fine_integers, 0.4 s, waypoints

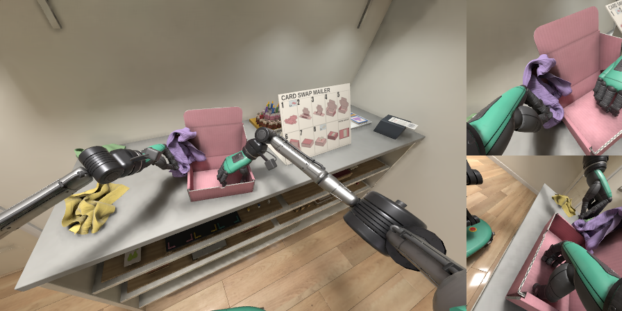R 527 -56 17, 2 0 -100, -10 99 0, 49, tips 15 15 124, 21 79 125, 4 79 125, -12 80 122, -28 82 109. L 542 149 106, 19 -35 -92, -97 6 -22, 0, tips 15 -46 123, 23 -46 124, 6 -48 124, -10 -43 56, -22 -42 51. Base. Head -6 33. Camera 147 -9 490, 75 -8 -66, -10 -99 1
52746,-5610,1733,-1594,31210,30,4900,1512,1499,12434,2116,7906,12518,405,7891,12519,-1248,8005,12204,-2787,8192,10907,54214,14878,10649,20087,-22125,5956,0,1487,-4645,12265,2350,-4560,12414,559,-4789,12398,-1013,-4278,5580,-2207,-4214,5077,0,0,0,-1017,5789

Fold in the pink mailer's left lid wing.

52740,-5602,509,-1643,31251,-29,5231,1119,1506,12433,2183,8591,12557,379,7892,12528,-1253,8073,12200,-2783,8179,10908,53147,12102,12028,20978,-22428,5972,0,2099,-8155,9981,1649,-2765,11428,359,-2992,11198,-1016,-4254,5593,-2169,-4221,5090,-1,2,0,-993,5791
